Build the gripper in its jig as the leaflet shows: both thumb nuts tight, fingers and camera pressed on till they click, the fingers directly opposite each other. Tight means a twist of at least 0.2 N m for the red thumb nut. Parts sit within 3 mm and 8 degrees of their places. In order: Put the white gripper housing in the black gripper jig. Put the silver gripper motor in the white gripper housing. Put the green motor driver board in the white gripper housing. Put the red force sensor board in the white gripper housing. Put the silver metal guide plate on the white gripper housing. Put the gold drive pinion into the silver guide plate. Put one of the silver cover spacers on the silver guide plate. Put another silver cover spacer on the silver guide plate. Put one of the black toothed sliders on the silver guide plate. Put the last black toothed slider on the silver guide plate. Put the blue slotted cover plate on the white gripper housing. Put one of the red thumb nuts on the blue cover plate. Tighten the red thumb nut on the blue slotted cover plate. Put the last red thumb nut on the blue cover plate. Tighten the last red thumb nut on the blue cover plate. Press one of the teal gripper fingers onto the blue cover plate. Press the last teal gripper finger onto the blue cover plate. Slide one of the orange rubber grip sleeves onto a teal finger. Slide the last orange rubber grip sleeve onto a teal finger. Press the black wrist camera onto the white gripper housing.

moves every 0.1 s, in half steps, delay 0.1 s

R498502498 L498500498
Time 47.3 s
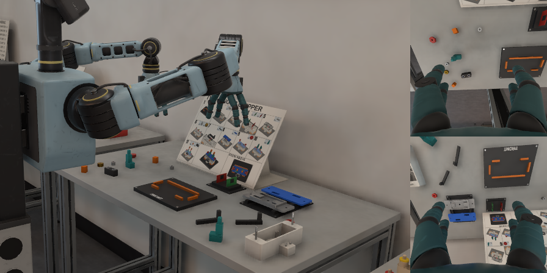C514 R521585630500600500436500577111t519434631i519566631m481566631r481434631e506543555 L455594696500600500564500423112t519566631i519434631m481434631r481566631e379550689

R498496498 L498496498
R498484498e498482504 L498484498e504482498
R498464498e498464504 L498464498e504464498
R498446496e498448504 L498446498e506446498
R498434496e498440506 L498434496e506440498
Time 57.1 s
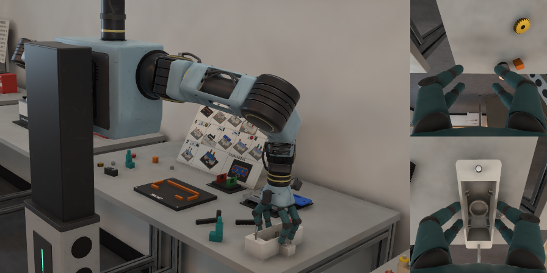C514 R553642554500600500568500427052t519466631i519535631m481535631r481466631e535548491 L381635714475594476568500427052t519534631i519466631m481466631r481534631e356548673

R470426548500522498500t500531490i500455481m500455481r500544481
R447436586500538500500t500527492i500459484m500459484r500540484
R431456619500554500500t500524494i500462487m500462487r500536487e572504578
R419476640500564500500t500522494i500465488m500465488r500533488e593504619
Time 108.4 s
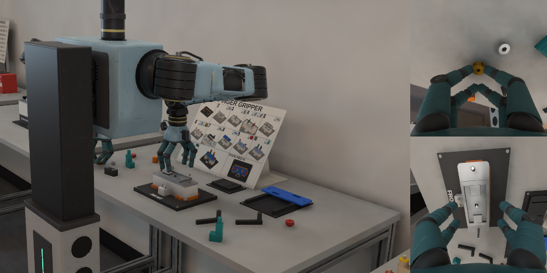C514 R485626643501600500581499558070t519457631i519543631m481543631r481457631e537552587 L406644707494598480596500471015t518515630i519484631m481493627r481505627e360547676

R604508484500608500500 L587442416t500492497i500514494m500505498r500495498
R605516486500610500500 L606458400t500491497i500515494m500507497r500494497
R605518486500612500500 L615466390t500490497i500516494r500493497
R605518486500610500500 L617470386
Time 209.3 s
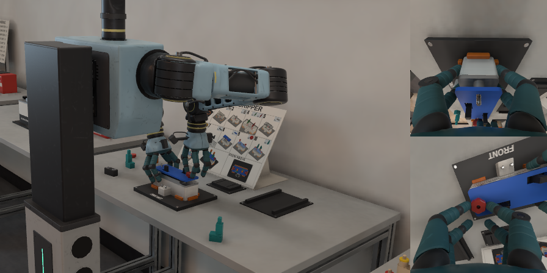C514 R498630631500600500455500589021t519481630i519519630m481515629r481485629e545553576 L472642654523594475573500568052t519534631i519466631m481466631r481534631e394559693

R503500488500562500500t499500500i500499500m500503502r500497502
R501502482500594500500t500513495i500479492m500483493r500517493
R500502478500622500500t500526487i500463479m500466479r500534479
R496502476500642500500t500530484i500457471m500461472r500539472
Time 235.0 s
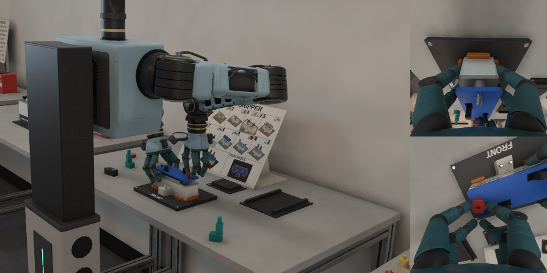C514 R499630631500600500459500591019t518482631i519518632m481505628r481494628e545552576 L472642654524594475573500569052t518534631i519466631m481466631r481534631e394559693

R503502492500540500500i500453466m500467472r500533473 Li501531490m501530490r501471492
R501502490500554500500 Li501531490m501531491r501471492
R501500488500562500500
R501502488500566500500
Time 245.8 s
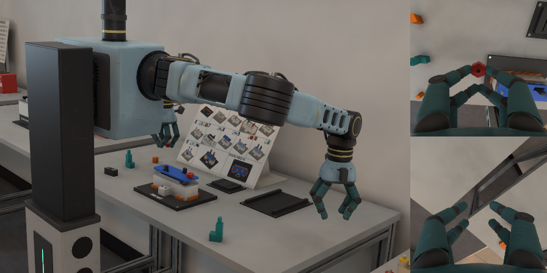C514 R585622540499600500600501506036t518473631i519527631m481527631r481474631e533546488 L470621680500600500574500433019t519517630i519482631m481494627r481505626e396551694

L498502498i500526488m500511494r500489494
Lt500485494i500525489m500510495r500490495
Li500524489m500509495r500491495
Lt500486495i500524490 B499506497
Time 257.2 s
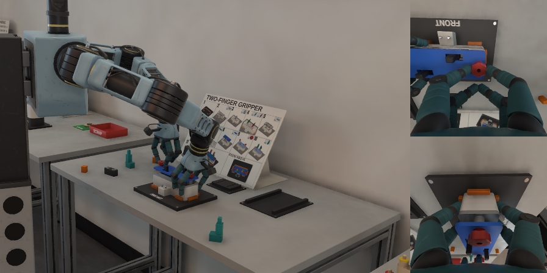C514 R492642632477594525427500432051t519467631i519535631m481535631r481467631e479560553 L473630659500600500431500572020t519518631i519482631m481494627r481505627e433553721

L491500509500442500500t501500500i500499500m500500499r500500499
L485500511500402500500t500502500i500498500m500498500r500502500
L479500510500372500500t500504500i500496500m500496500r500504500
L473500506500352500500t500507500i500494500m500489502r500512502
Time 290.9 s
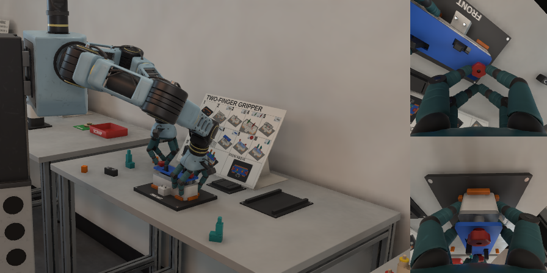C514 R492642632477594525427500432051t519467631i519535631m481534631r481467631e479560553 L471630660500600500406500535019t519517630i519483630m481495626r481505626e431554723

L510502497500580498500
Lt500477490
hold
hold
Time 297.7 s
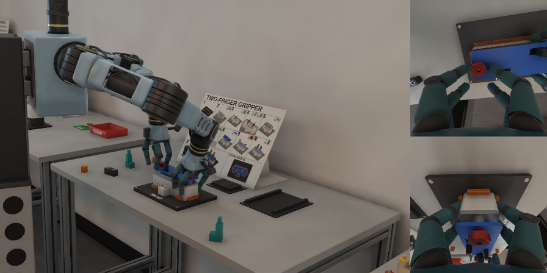C514 R492642632477594525427500432051t519467631i519535631m481535631r481467631e479560553 L466630653500600500560500420034t519525631i519475631m481475631r481525631e431561720

hold
hold
L496500502500502500500t500493500i500505500m500505500r500494500
L496500504500506500500t500496499i500504499m500503499r500496499
L496500504500512500500t500486495i500519494m500519494r500480493
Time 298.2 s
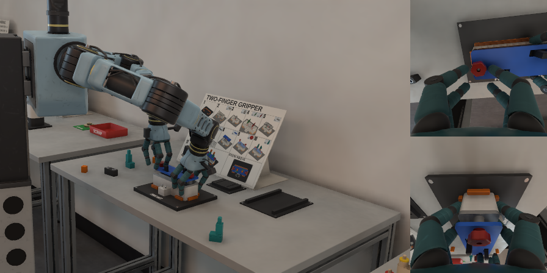C514 R492642632477594525427500432051t519467631i519535631m481535631r481467631e479560553 L466630653500600500560500420027t519521631i519478631m481478631r481522631e431561720

L496502504500520500500t500495500i500504501m500504501r500495500
L493502508500540500500t500502500i500499501
L493502512500564498500t500503501i500496501m500499503r500502503
L493502518500596500500t500490496i500516494m500513495r500488495
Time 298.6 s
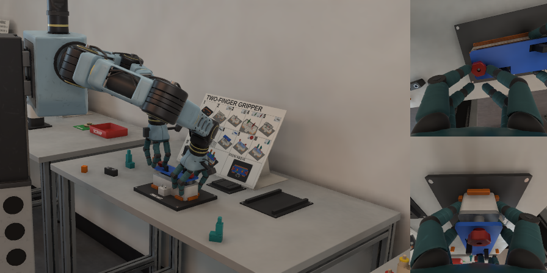C514 R492642632477594525427500432051t519467631i519535631m481535631r481467631e479560553 L465630654500600500549500413024t519520631i519480631m481484631r481515630e431561720

L494502522500624500500t500477490i500533483m500531482r500470483
L498500524500642500500t500469483i500543471m500539470r500461471
L500500524500650500500t500471485i500540473m500529478r500471478
L506500525500654500500t500472486i500539474m500527480r500473480
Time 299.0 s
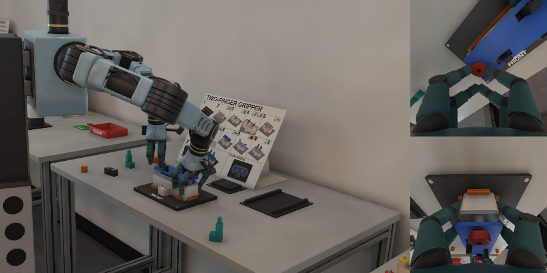C514 R492642632477594525427500432051t519467631i519535631m481535631r481467631e479560553 L465630657500600500487500401019t519518629i519483630m481495626r481505626e431558723

L510500523500656500500t500473487i500539475m500527481r500473481
L515500519500656500500m500526481r500474481
L517500515500652500500t500474487i500538476m500526482r500474482
L517500509500638500500m500525482r500475482
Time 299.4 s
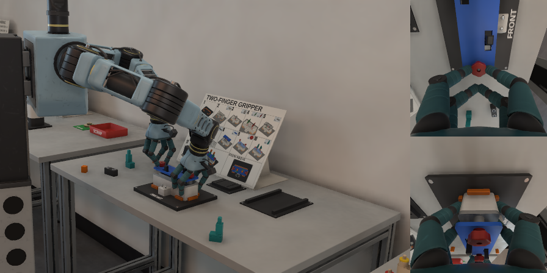C514 R492642632477594525427500432051t519467631i519535631m481535631r481467631e479560553 L467630660500600500418500443019t519518629i519483630m481495626r481504626e430555724

L516500505500616500500t500475488i500537477m500525483r500475483
L510500503498578500500r500476483
L504500502
hold
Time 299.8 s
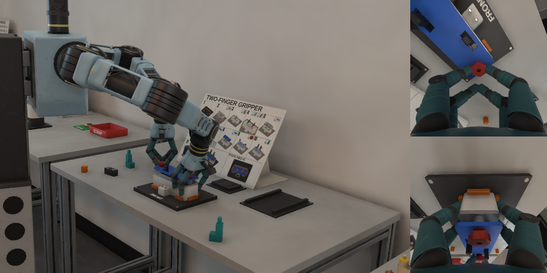C514 R492642632477594525427500432051t519467631i519535631m481535631r481467631e479560553 L470630661500600500400500500019t519518629i519483630m481495626r481505626e431554723

hold
hold
hold
Lt499476489i500536478m500524484r500476484
hold
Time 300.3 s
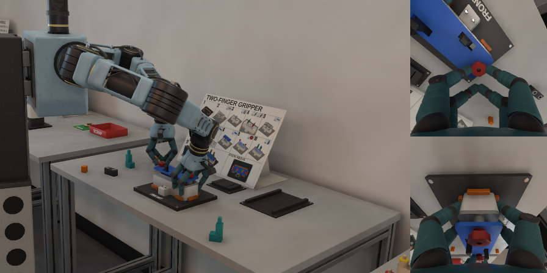C514 R492642632477594525427500432051t519467631i519535631m481535631r481467631e479560553 L470630661500600500400500502019t519518629i519483630m481495626r481505626e431554724

L496498502
hold
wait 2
Rt500519496i501469491m501469491r501530491 L492498501500480500500t500487496i500520492m500513493r500488493
L488498501500456500500t500501500i500501500m500501500r500501500
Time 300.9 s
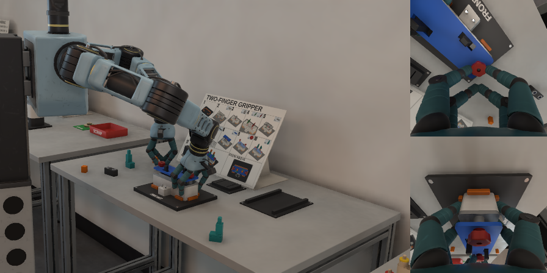C514 R492642632477594525427500432051t519467631i519535631m481535631r481467631e479560553 L470630661500600500400500502019t519518630i519483630m481495627r481504626e431554724

L484500499500424500500t500502500i500498500m500498500r500502500
L480500497500400500500t500504500i500496500m500496500r500504500
Ri501468491m501469491r501530491 L480500495500384500500t500506500i500495499m500489501r500511501
L481500491500376500500t500507501i500494500m500487503r500514503
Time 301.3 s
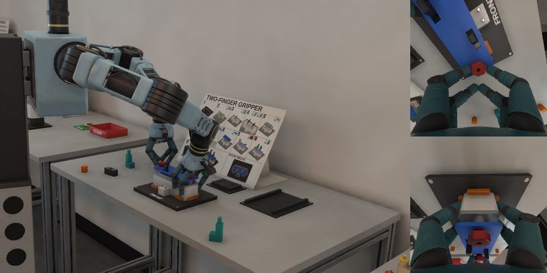C514 R492642632477594525427500432051t519467631i519535631m481535631r481467631e479560553 L468630661500600500405500470025t519520630i519479631m481492627r481507627e431554724

Ri501468491m501469491r501530491 L483502487500372500500t500503500i500497500m500487503r500513503
Ri501468491m501469491r501530491 L485502485500374500500t500500501m500490503r500510503
Ri501468491m501469491r501530491 L487502485500388500500
Ri501468491m501469491r501530491 L489502487500406500500r500504501
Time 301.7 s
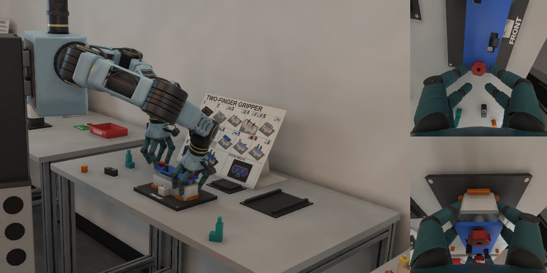C514 R492642632477594525427500432051t519467631i519535631m481535631r481467631e479560553 L466630659500600500444500417034t519525630i519475631m481479630r481521630e430556724

Ri501468491m501469491r501530491 L493502491500438500500t500501500m500498500
Ri501468491m501469491r501530491 L494502496500466498500t500501500
Ri501468491m501469491r501530491 L498500500500486498500m500499500
Ri501468491m501469491r501530491
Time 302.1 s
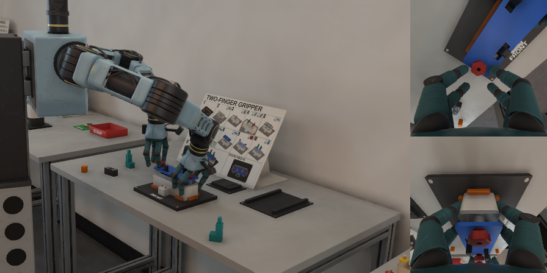C514 R492642632477594525427500432051t519467631i519535631m481535631r481467631e479560553 L465630657500600500481500402034t519525631i519475631m481476631r481524631e431558723

Ri501468491m501469491r501530491
Ri501468491m501469491r501530491
Ri501468491m501469491r501530491 L496502500500496500500t500494500i500505500m500506500r500495500
Ri501468491m501469491r501530491 L498504496500470500500t500488500i500511500m500512500r500489500
Ri501468491m501469491r501530491 L499504490500444500500t500488500r500489500
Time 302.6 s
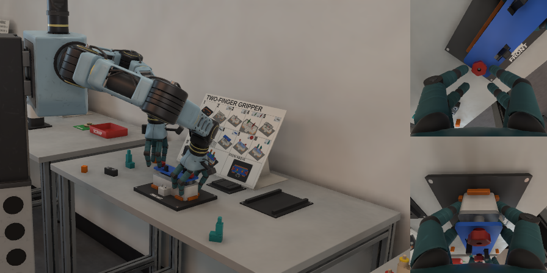C514 R492642632477594525427500432051t519467631i519535631m481535631r481467631e479560553 L465630657500600500485500401030t519523631i519477631m481477631r481523631e431558723

Ri501468491m501469491r501530491 L501504492500444500500t500494500i500511500m500510500r500489500
Ri501468491m502469491r502530491 Lt500493497i500508497m500507497r500494497
Ri502468491m502469491r502530491 Lt500482491i500526487m500522488r500479488
Ri502468491m502469491r502530491 L498502500t500471483i500540473m500534475r500467476
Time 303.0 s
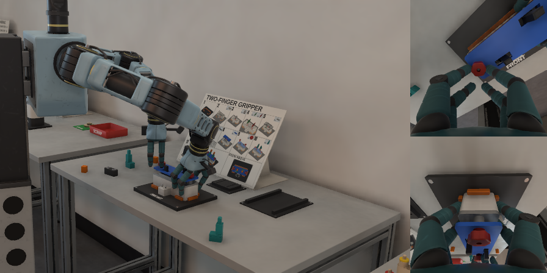C514 R492642632477594525427500432051t519467631i519535631m481535631r481467631e479560553 L465630656500600500509500400021t518519632i519481632m481488631r481512630e431559722

Ri502468491m502469491r502530491 Lt500469482i500542470m500532475r500468476
Ri502468491m502469491r502530491 L498502502500504500500t500468482i500543470m500530477r500470478
Ri502468491m502469491r502530491 L498500506500520500500i500543469
Ri502468491m502469491r502530491 L497500508500540500500
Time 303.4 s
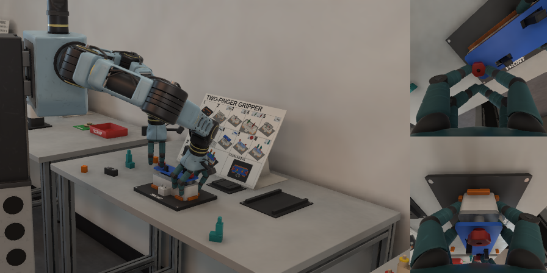C514 R492642632477594525427500432051t519467631i519535631m481535631r481467631e479560553 L465630656500600500511500401018t518517630i519482631m481496626r481505626e431559722

Ri502468491m502469491r502530491 L499500512498556500500
Ri502468491m502469491r502530491 L499502512498566500500
Rt499519496i502468491m502469491r502530491 L501502514498568500500
Ri502468491m502469491r502530491 L501502514500570500500
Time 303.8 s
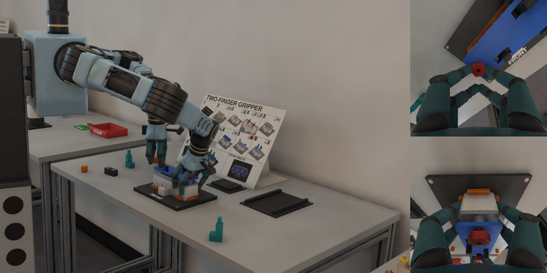C514 R492642632477594525427500432051t519467631i519535631m481535631r481467631e479560553 L465630657500600500482500402018t518517630i519482631m481495626r481505626e431558723

Ri502468491m502469491r502530491 L503500512500570500500
Ri502468491m502469491r502530491 L503500512500570500500
Ri502468491m502469491r502530491 L505500512500570500500
Ri502468491m502469491r502530491 L505502512500570500500
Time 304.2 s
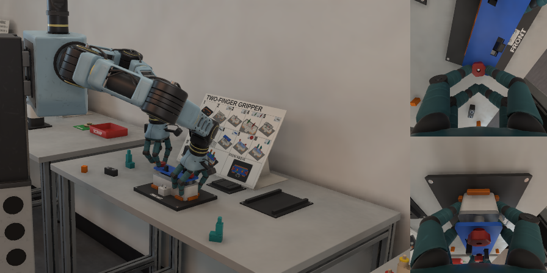C514 R492642632477594525426500432051t518467631i519535631m481535631r481467631e479560553 L466630658500600500447500415018t518517630i519483631m481495626r481505626e430556724

Ri502468491m502469491r502530491 L505502510500570500500
Ri502468491m502469491r502530491 L507502511500570500500
Ri502468491m502469491r502530491 L507502509500570500500
Ri502468491m502469491r502530491 L507502509500570500500
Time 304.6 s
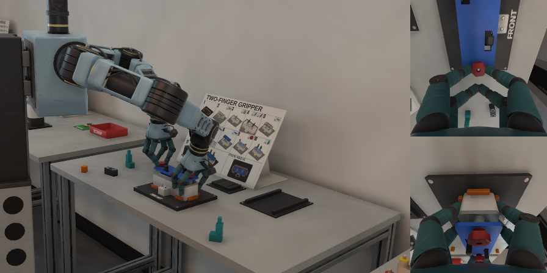C514 R492642632477594525426500432051t518467631i519535631m481535631r481467631e479560553 L467630660500600500420500440018t518517630i519483631m481495626r481505626e431555724

Ri502468491m502469491r502530491 L510502507498570500500
Ri502468491m502469491r502530491 L510500507498570500500
Ri502468491m502469491r502530491 L510500505500570500500
Ri502468491m502469491r502530491 L510500505500566498500
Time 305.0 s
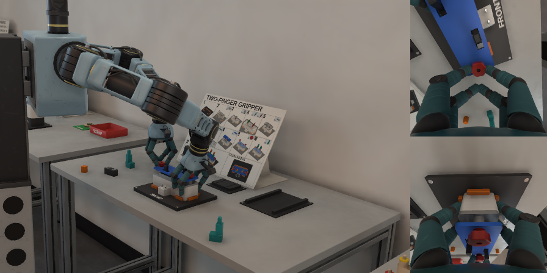C514 R492642632477594525426500432051t518467631i519535631m481535631r481467631e479560553 L468630661500600500403500474018t519517630i519482631m481495626r481505626e431555724

Ri502468491m502469491r502530491 L506502502500550498500
Ri502468491m502469491r502530491 L504502502
Ri501468491m501469491r502530491
Ri501468491m501469491r501530491
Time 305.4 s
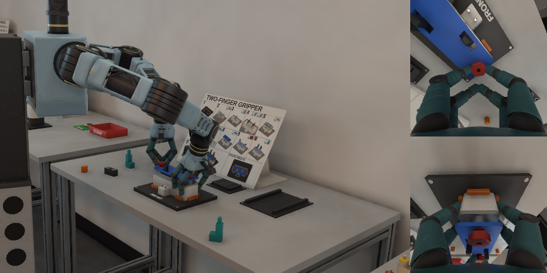C514 R492642632477594525426500432051t518467631i519535631m481535631r481467631e479560553 L469630661500600500400500499018t519517630i519482631m481495626r481505626e431554724

Ri501468491m501469491r501530491
Ri501468491m501469491r501530491
Ri501468491m501469491r501530491 Lt500476489i499536479m500523484r500477485
Ri501468491m501469491r501530491 Lt500491497i500513495m500509496r500492496
Ri501468491m501469491r501530491 L498500502500500500500t500501500i500499500m500499500r500501500
Ri501468491m501469491r501530491 L498502502500498500500t499503500i500497500m500497500r500503500
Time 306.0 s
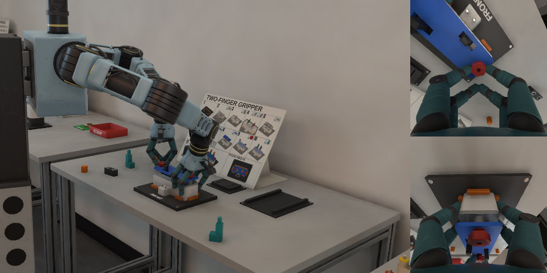C514 R492642632477594525426500432051t518467631i519535631m481535631r481467631e479560553 L470630661500600500400500500021t519519631i519482631m481494627r481506627e431554724

Ri501468491m501469491r501530491 Lt499504500i500495500m500495500r500504500
Ri501468491m501469491r501530491 Lt499507500i500492500m500487502r500512502
Ri501468491m501469491r501530491 Lt500507500i500494500m500486503r500514503
Ri501468491m501469491r501530491 Lt500503500i500497500m500487503r500513503
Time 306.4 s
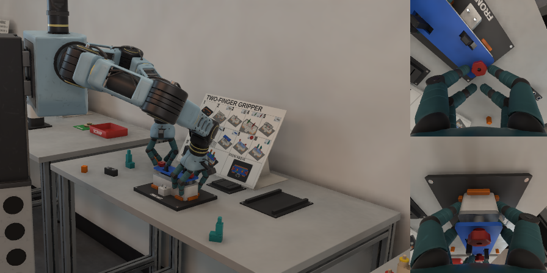C514 R492642632477594525426500432051t518467631i519535631m481535631r481467631e479560553 L470630661500600500400500499032t518524631i519476631m481487628r481513628e431554724

Ri501468491m501469491r501530491 Lm500491502r500509502
Ri501468491m501469491r501530491 Lt500498500
Ri501468491m501469491r501530491 Lm500497501r500503501
Rt500515497i501476494m501476494r501523494 L498496500t500501500i500499500m500497501r500503501
R498498502t500505499i500492499m500492499r500508499 L498480500r500503501
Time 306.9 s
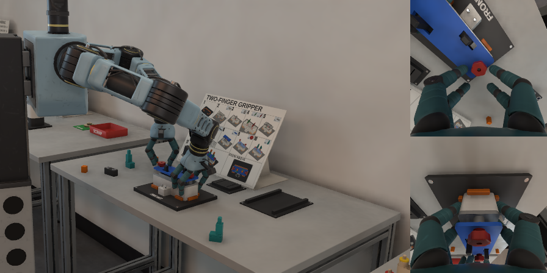C514 R492642632477594525426500432051t518467631i519535631m481535631r481467631e479560553 L470630661500600500400500499035t519525631i519474631m481476631r481524630e431554724

R498496502t500499500i500501500m500501500r500499500 L496460502m500498500
Rt500497500i500503500m500503500r500497500 L496436504500496500500
R498492500t500495500i500505500m500505500r500495500 L489422509500488500500
R496478500t500486500i500512500m500512500r500486500 L474436532500460500500
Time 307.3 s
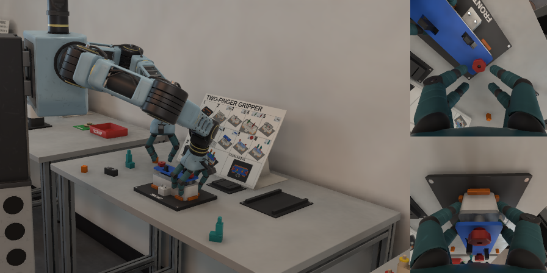C514 R492642632477594525426500432056t518465631i519537631m481537631r481465631e479560553 L470625661500600500400500499037t519527631i519473631m481474631r481526631e431552725

R496462500t500489500r500488500 L456464555500430500500e465474560
R496446502i500507500m500507500r500492500 L440494574500406502500e452482575
R498436502i500502500 L434514583500394502500e442492580
R502434496498494500500 L429524587500388502500
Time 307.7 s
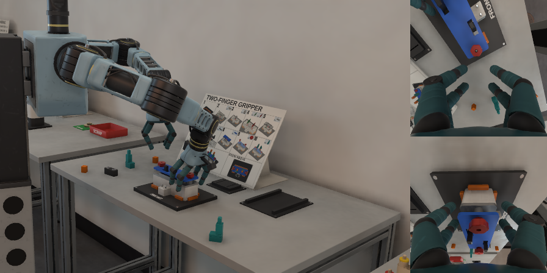C514 R492636632477594525426501432078t518453631i519547631m481547631r481453631e479558550 L463618669501600500407501464037t519527631i519473631m481474631r481526631e424547735

R509436487498484498500 L429528587500386502500
R527458462496460496500 L427530587500386502500
R547478435493434491500 L429530587500388502500
R559496412491412489500 L429528587502388502500
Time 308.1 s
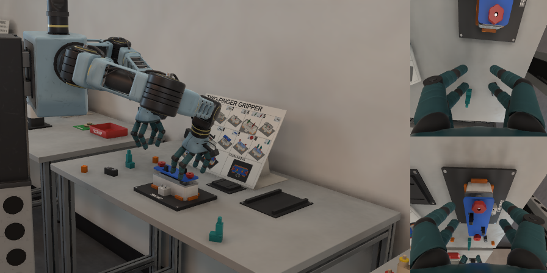C514 R495627629476595522435501424078t518453631i519547631m481547631r481453631e478555549 L453622682501600499444500417037t519527631i519473631m481474631r481526631e412548747

R564504398491400485500 L429528587502388502500
R561508388493394483500 L429528585502386502500
R555510382495392484500m500499500e488482479 L429528585502386500500
R549510375497392482500e478484468 L430528583502388500500
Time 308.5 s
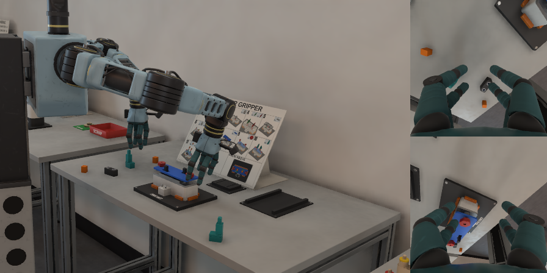C514 R505627613477597506481501402078t518453631i519547631m481547631r481453631e477554547 L442626695500600499501499400037t519527631i519473631m481474631r481526631e396551756

R544510371499392482500 L432528581500394500500
R536510366501392482500 L441524570500408500500
R528510362503392482500 L454520555500428502500
R521510359505394484500 L469512534502454502500
